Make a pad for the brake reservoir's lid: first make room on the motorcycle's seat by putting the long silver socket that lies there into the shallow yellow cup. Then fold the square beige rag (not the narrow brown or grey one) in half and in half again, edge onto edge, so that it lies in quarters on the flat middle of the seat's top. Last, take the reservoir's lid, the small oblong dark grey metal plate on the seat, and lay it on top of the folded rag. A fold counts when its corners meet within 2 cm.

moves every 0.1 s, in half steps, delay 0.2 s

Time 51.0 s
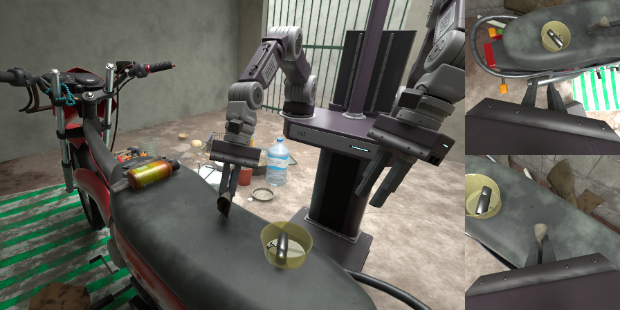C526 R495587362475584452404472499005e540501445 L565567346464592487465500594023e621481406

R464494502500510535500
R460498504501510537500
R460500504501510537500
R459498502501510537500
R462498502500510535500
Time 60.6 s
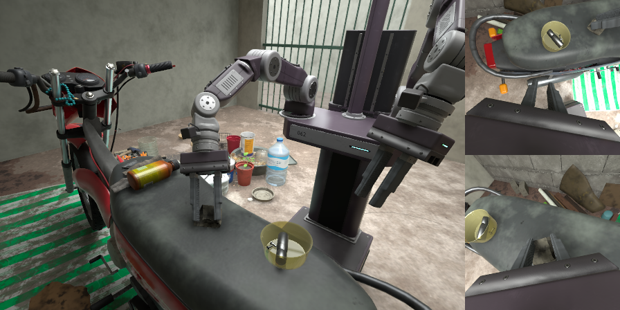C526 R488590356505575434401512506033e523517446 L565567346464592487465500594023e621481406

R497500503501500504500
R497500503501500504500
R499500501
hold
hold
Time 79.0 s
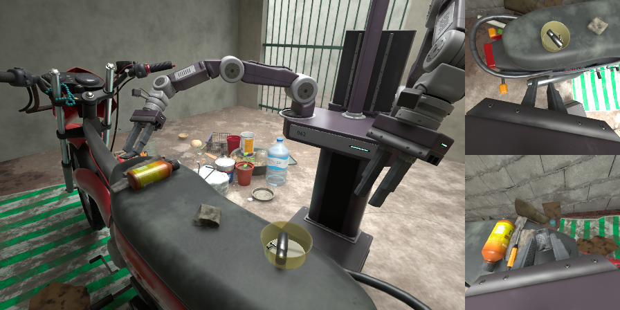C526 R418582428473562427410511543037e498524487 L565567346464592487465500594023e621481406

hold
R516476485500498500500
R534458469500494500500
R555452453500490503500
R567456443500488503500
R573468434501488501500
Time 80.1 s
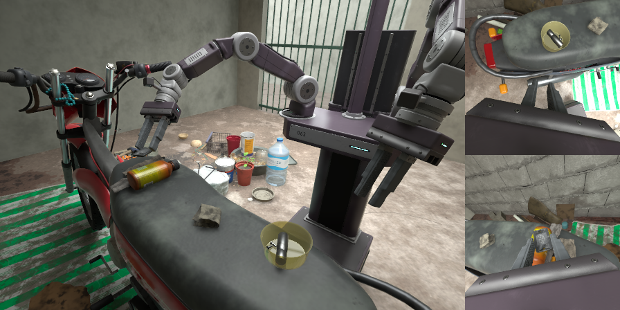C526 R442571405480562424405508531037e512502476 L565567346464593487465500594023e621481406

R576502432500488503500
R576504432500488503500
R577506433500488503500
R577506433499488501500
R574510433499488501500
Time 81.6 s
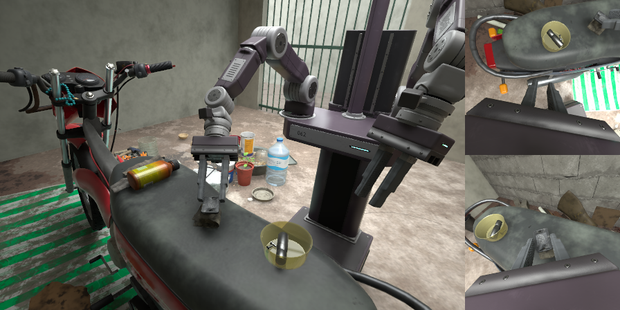C526 R490581361497562422400504506037e527502453 L565567346464592487465500594023e621481406

R501500501
R499510501
R497520503
R497522503
R497522503501500501500
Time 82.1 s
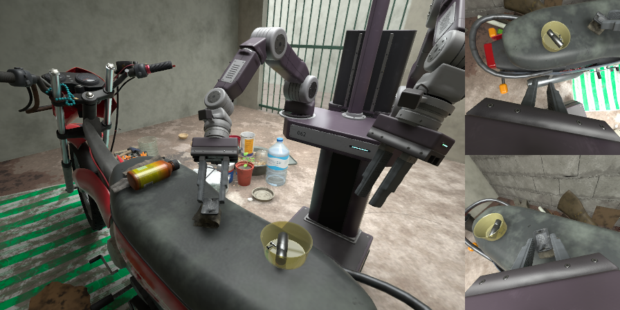C526 R489583361497562422400504506037e526503453 L565567346464592487465500594023e621481406

R494518503
R494516503
R496514504
R496510504
R497506503
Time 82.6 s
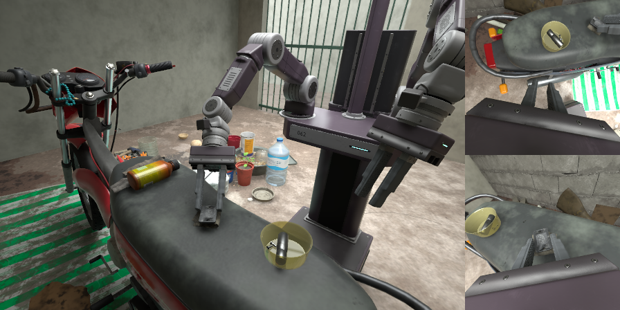C526 R488588362497562422400503506037e525506452 L565567346464592487465500594023e621481406

hold
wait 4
R500498503
hold
hold
hold
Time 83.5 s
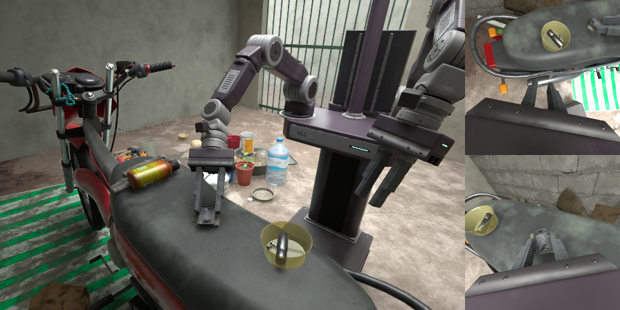C526 R487589362497562422400503506037e524507451 L565567346464592487465500594023e621481406

hold
R500500503500500500511
hold
hold
R501498501
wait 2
R502472509
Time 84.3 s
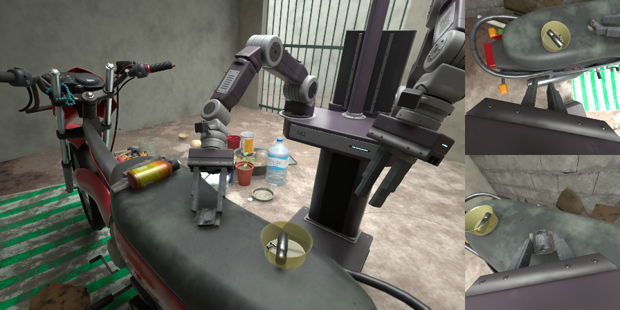C526 R487590362497562422400503506048e524507452 L565567346464592487465500594023e621481406

R505446517
R508434536
R511434552
R513434569
R516436577
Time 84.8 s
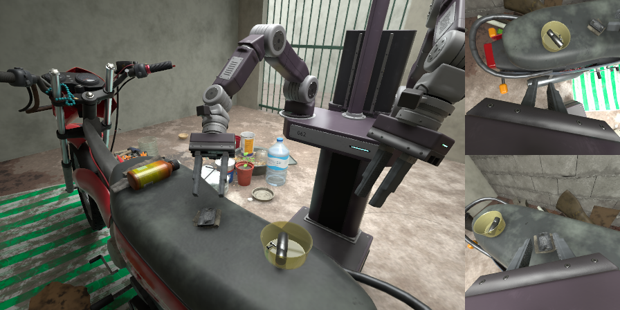C526 R488579367496562422400503507048e526500456 L565567346464592487465500594023e621481406

R516446572
R514458557
R508476533
hold
hold
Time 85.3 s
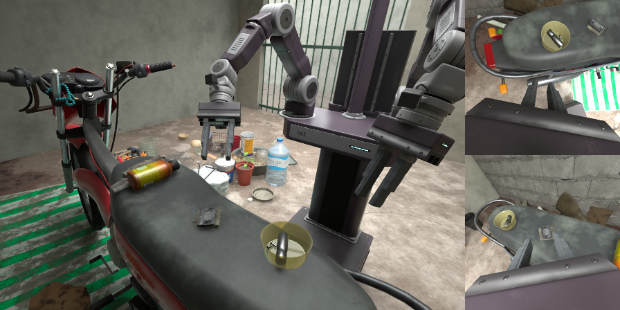C526 R491565384496562422400503507048e533485469 L565567346464592487465500594023e621481406

R501500501
hold
hold
hold
hold
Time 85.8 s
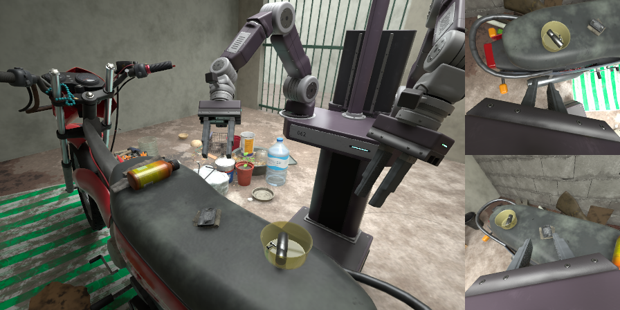C526 R491565385497562422400503506048e534485470 L565567346464592487465500594023e621481406

hold
hold
hold
hold
hold
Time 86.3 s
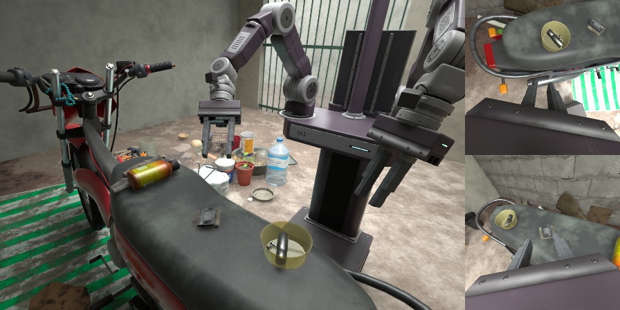C526 R491565385497563422400503506048e534485470 L565567346464592487465500594023e621481406

hold
hold
hold
hold
hold
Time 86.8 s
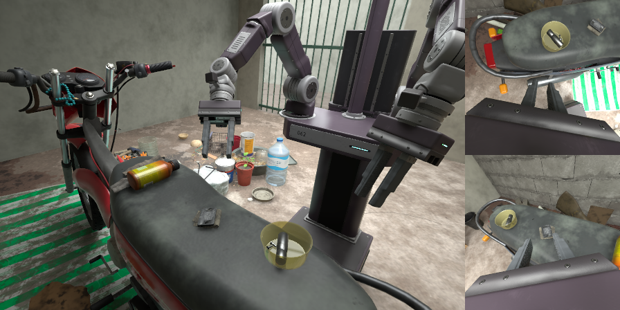C526 R491565385497563422400503506048e534485470 L565567346464592487465500594023e621481406

done
